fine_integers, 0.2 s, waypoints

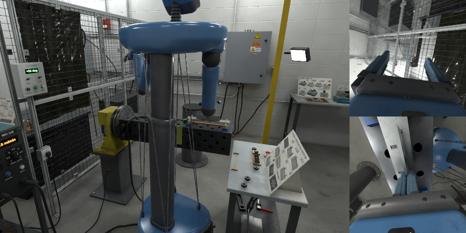R 473 -55 240, 0 0 -100, -97 -24 0, 6. L 348 676 669, 46 78 -42, -86 50 0, 94. Base. Camera -1107 -709 791, 81 50 -31, 53 -85 1
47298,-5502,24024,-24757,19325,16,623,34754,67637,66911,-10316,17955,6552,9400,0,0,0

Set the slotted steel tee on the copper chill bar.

47119,-5450,23992,-24737,19318,-24,0,34569,67634,66965,-10319,17942,6542,9400,-1,5,3
